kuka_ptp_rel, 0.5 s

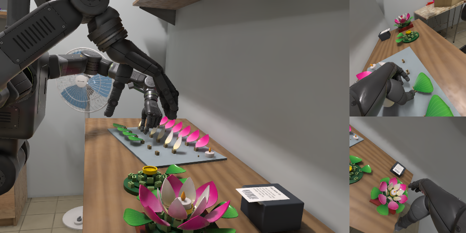R joints 128 100 -82 117 -87 94 -162, 328 -461 303, 0 0 -100, 100 0 0, 96, tips 15 -12 123, 21 106 124, 4 106 125, -13 107 122, -28 104 102. L joints 102 56 -114 80 140 -68 -67, 465 278 70, -25 -5 -97, -19 98 0, 16, tips 15 -25 124, 15 -68 125, 7 -43 74, -10 -41 66, -21 -39 59. Torso joints 245. Base. Camera 233 -1069 425, 26 94 -21, 97 -25 6

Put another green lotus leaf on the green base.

R: PTP_REL {A1 0.04, A2 0.00, A3 0.06, A4 0.06, A5 0.03, A6 0.07, A7 0.06}
L: PTP_REL {A1 -0.49, A2 0.21, A3 0.19, A4 -0.06, A5 -0.13, A6 0.46, A7 0.39}
L: GRIP(15.8)
